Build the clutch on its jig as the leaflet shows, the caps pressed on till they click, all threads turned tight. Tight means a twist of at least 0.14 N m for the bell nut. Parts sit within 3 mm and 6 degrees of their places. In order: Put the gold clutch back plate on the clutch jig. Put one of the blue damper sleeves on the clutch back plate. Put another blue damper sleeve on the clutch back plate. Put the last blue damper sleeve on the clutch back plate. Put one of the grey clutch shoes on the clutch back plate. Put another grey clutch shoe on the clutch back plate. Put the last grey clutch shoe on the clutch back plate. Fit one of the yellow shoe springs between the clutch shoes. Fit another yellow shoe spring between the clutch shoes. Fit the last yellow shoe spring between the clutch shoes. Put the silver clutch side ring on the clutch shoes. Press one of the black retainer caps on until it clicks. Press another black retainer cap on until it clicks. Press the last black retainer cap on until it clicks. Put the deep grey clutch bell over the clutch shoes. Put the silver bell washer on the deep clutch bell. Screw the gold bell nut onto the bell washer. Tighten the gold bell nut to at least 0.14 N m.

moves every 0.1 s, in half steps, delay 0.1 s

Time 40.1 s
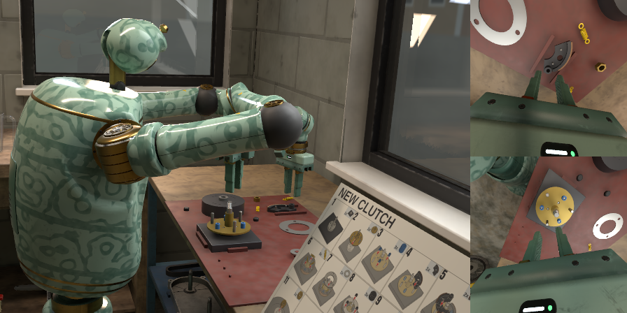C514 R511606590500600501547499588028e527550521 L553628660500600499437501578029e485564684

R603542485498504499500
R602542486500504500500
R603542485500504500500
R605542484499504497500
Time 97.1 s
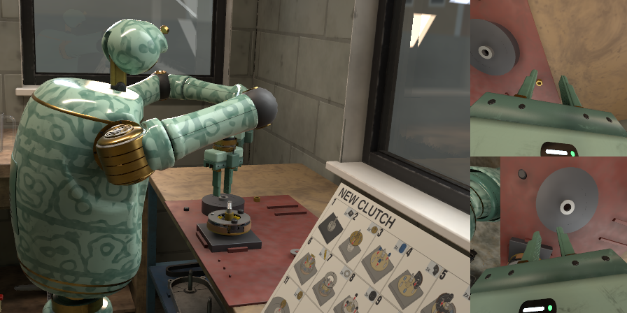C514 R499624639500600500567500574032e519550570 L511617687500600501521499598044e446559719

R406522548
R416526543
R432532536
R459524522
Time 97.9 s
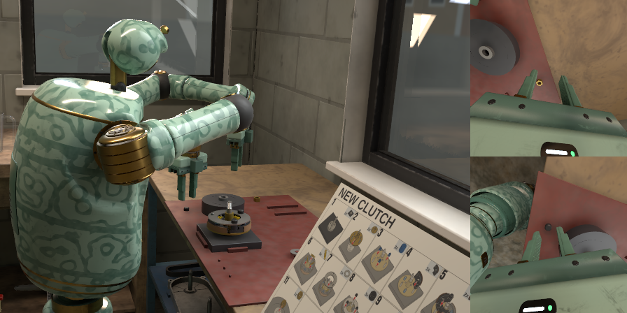C514 R476632651500600500567500574032e506557588 L511617686500600501521499598044e446559719

hold
R500516500500502500500
R500532500
R498534499501500498500
R499528497
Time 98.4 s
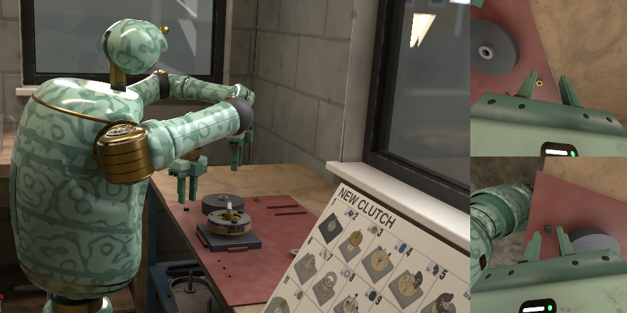C514 R476635651500600500568500574032e506559589 L511617687500600501521499598044e446559719

R499520497
R498512499
hold
hold
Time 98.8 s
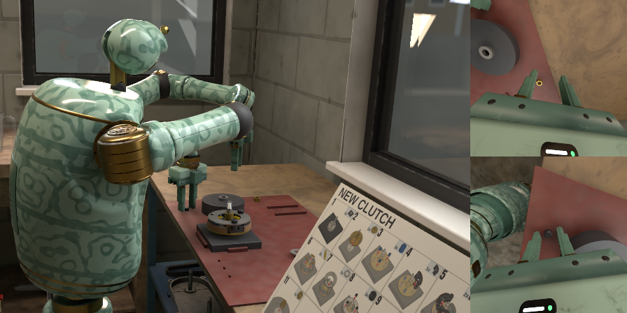C514 R476640651500600500568500574032e506562589 L511617687500600501521499598044e446559719

R500498500500500500475
hold
hold
hold
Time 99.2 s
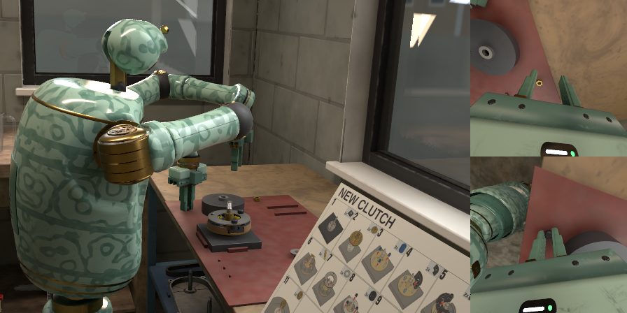C514 R476640651500600500568500574014e506562589 L511617687500600501521499598044e446559719

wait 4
R498496499
R498482499
R500464496
R506448483
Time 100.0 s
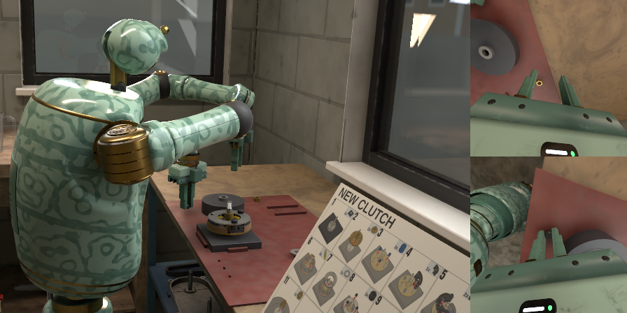C514 R476637651500600500568499574014e506561589 L511617687500600501521499598044e446559719

R513440466
R523450442
R532464424e547476433 L499500495
R536474412e549480422 L495498478
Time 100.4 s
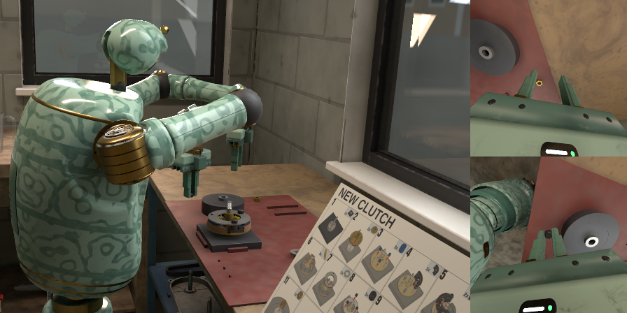C514 R480626641501600501567499574014e511552582 L510617687500600501521499598044e446559719

R536478410 L488498458498500499500
R534482408 L481500430
R534486408 L476506408
R537490408 L476512399499498502500
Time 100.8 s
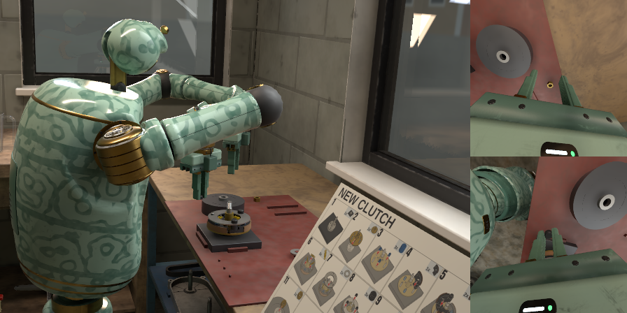C514 R488622622500600501567499574014e521548564 L508617675501600500521500598044e448558718

R536492410 L476518399497498501500
R531500421 L476522408
R524508437 L479522427
R514508464 L487514460
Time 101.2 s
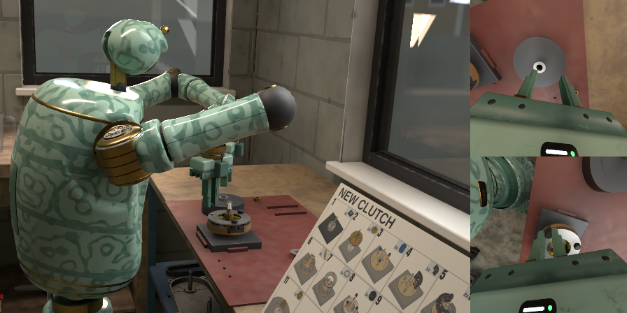C514 R495621604500600501568499574014e526545544 L503621655500600500520500598044e458556712

R506502487 L497506486
L498500499
hold
R498500499
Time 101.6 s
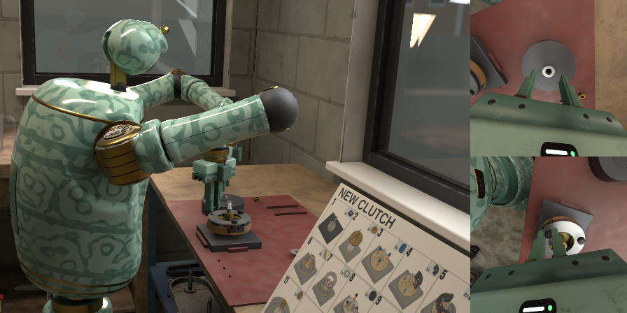C514 R496622601500600500567500574014e527546539 L502623651500600499520501598044e461556710

R497504501
R497506501
R500508500
R500508500
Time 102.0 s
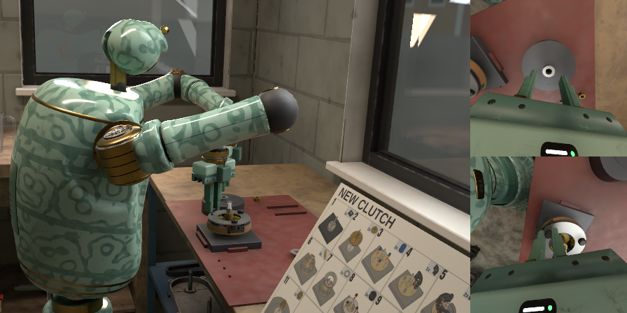C514 R496623601500600500568500574014e527546540 L502623651500600499520501598044e461556710

R500508500
R498508499
R498510499
R499510502
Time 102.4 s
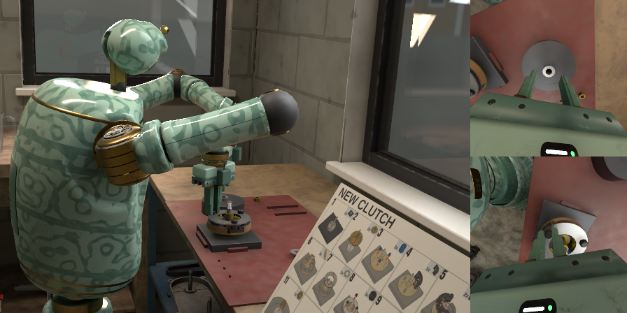C514 R496625601500600500568500574014e527547540 L502623651500600499520501598044e461556710

R499512502
R499514502
R500500500
hold
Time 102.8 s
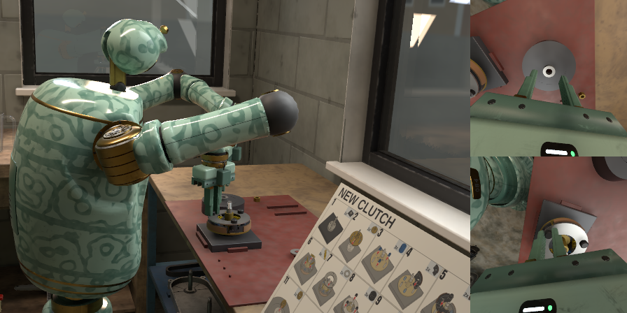C514 R496625601501600500567499574014e527547540 L502623651500600499520501598044e461556710

hold
hold
hold
hold
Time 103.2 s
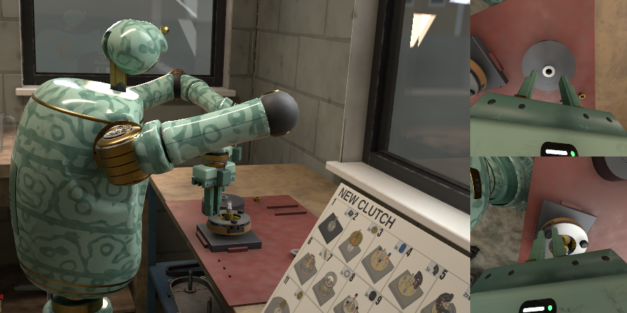C514 R496625601500600500567500574014e527548540 L502623651500600499520501598044e461556710

R499500502498500499510 L500516500
L500532500
L500536500
R498494499 L500528500
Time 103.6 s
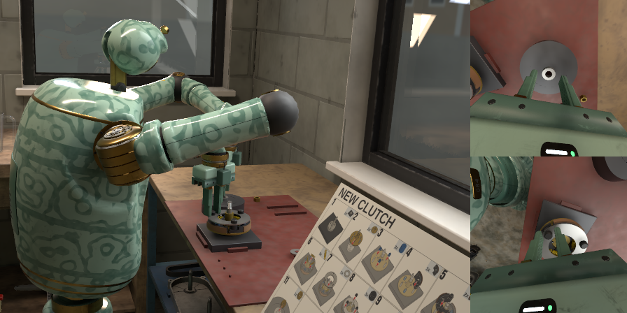C514 R496625602500600499568500574024e527547541 L502627651500600499520501598044e461559710

R498476499 L498518499
R504454498 L498512499
R519430492
R536422482500500500528 L498500499500500500472
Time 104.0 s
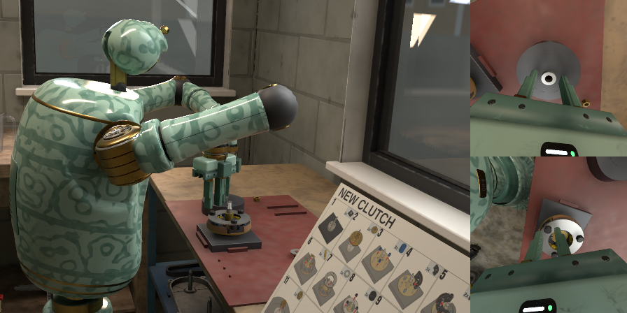C514 R497618601501600499567500574024e526544539 L502631651500600499520501598044e462562710

R564458468
R586502458 L500500500
R594532456
R594542456
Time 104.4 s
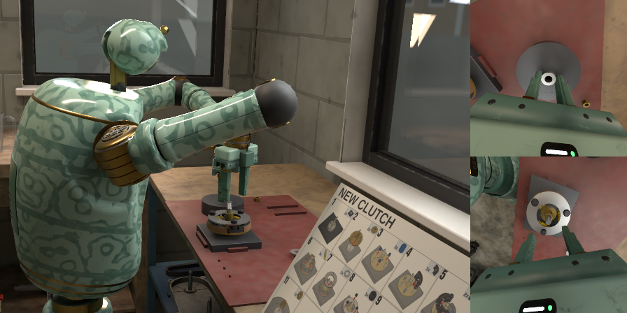C514 R512612594500600500567500574052e525541526 L502631651500600499520501598028e462562710

R594546456
R594546456 L500496500
R592546455 L500480500
R591546457 L500458496
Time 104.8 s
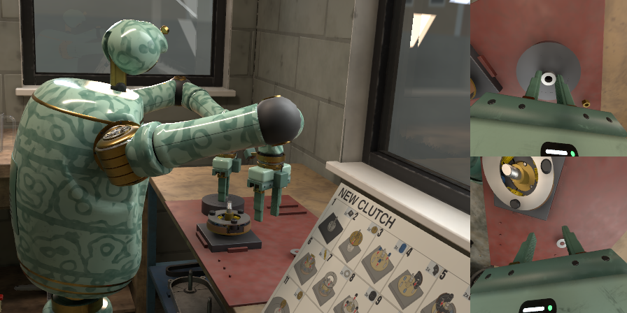C514 R532621585500600500567500574052e526547516 L502631651500600499520501598028e462562710

R582542461 L501436475
R567536466 L502424450
R539520477 L506426429
R512508491 L507434415
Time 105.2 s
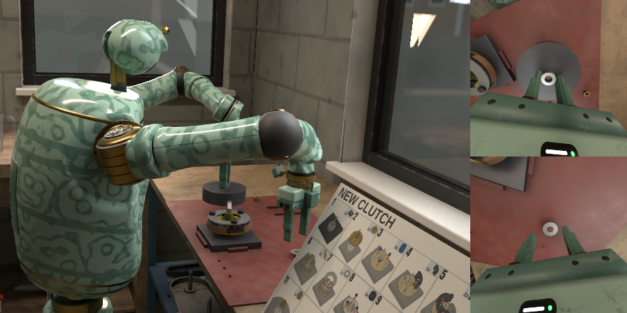C514 R549630577500600499568501574052e526553512 L502618644500600499520501598028e464554707

L505440410
L505442410
L506442408
L507444406
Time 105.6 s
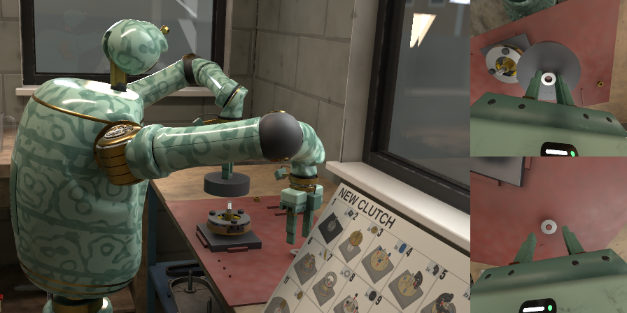C514 R549630577500600499567500574052e526554512 L504606625499600499520501598028e473542692

L507454404
L507470404
L505504419
R500498500 L504536439
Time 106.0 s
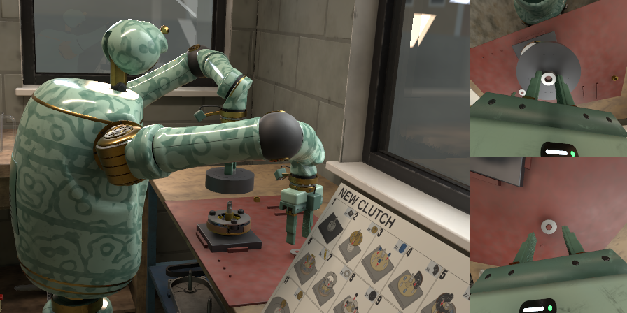C514 R549630576500600499567500574052e526554512 L505598604499600499520501598028e480534674

L501560468e528540477
L499564490
L499540502
L498510503
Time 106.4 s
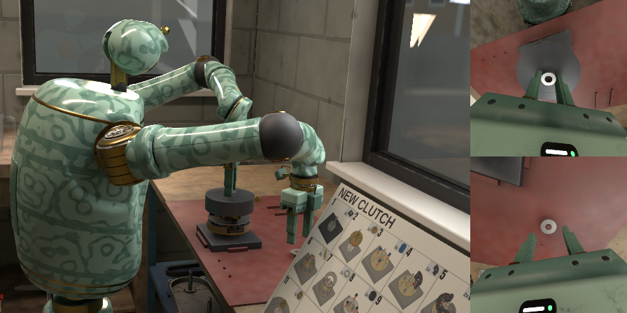C514 R549630577500600499567500574052e526554512 L506611598499600499520501598028e486541666

hold
hold
L499498502
L500502500
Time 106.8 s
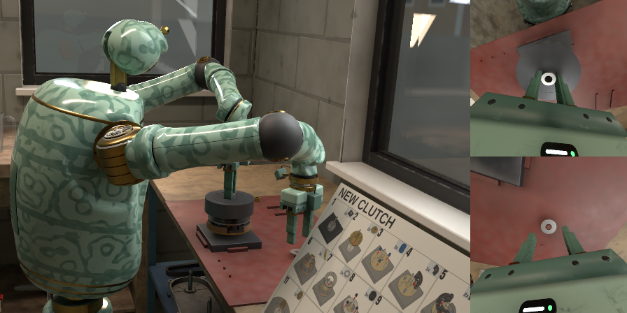C514 R549630577500600499567500574052e526554512 L506612598499600499520501598028e486542667

L498504499
L497506501
L497506501
L497506501
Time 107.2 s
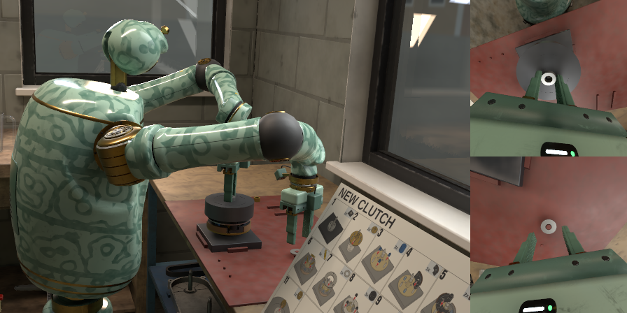C514 R549630576500600499567500574052e526554512 L506614598499600499520501598028e487543667

L498506499
L498506499
L498506499
L497508501
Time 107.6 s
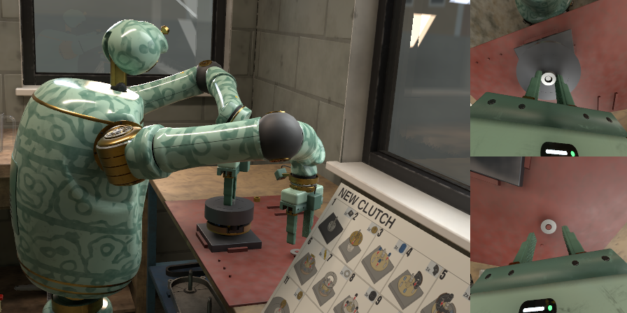C514 R549630577500600499567500574052e526554512 L506616598499600499520501598028e487545667

L499506502
L500506500
L498506499
L497508501
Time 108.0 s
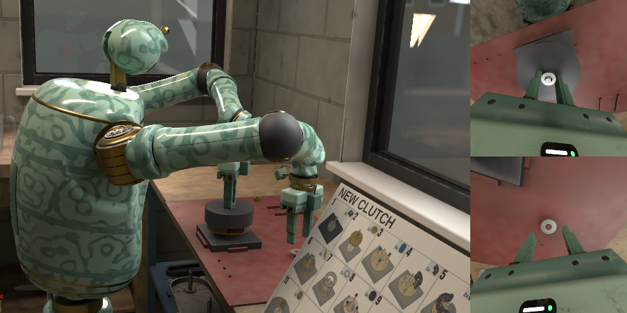C514 R549630577500600499567500574052e526554512 L506619598499600499520501598028e488546667

L497508501
L497508501
L497506501
hold
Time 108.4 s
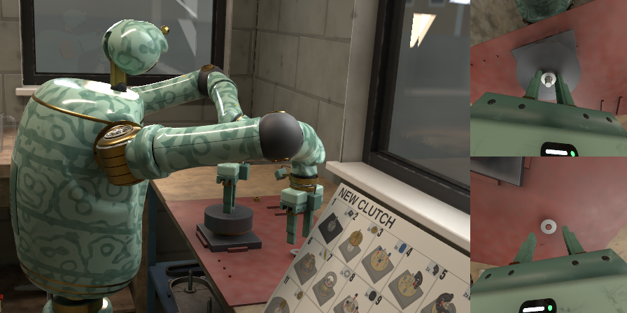C514 R549630576500600499567500574052e526554512 L506621598499600499520501598028e488548667

hold
L498496499
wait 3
R498516499 L497498501500500500512
R498534499
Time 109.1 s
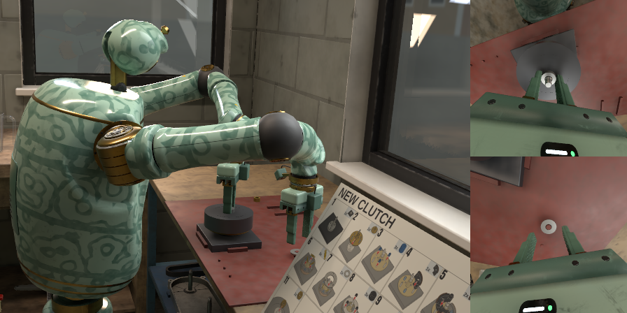C514 R549630577500600500567500574052e526554512 L506621598499600499520501598028e488548666

R498536499
R500530500 L500496500
R500520500 L500484500
R498510499 L499464502500500500495
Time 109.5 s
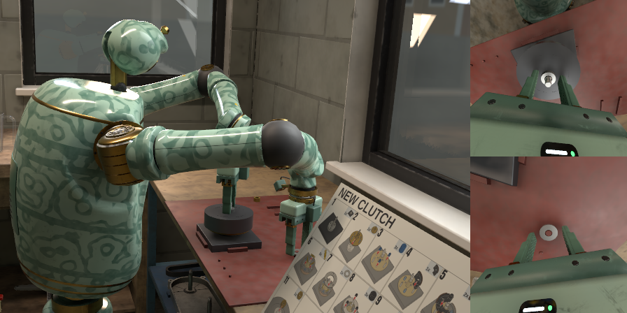C514 R549638576500600499567500574052e527558513 L506620598499600499520501598040e488547666

R497502501501500498500 L502438508500498500500
R497500501501500498472 L505424519500496500500
L512454549500492500500
L520494580500486500500
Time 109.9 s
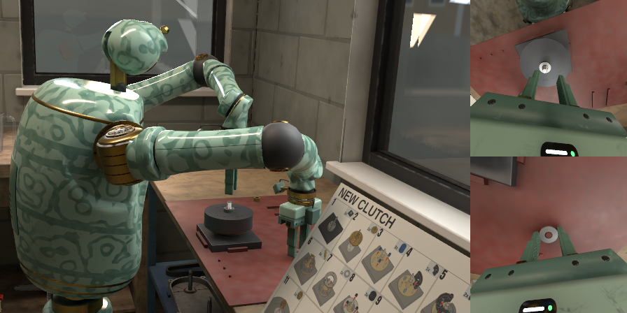C514 R549639576501600500567500574035e528558513 L507608601500600499518501598035e485540669

L524520596502484501500
L526526597502484501500
L523526593500484500500
R498496499 L523526593500482500500
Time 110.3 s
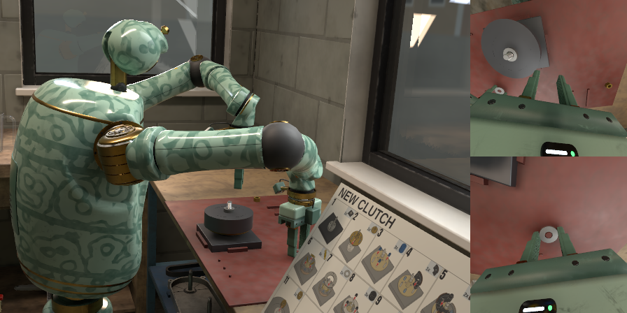C514 R549639577501600500567500574035e528559512 L512612622500600499506501600035e480542683

R497480501 L525528594500482500500
R492460505 L525526594501484498500
R466448517 L523526593503484499500
R438444530 L523526593503484499500
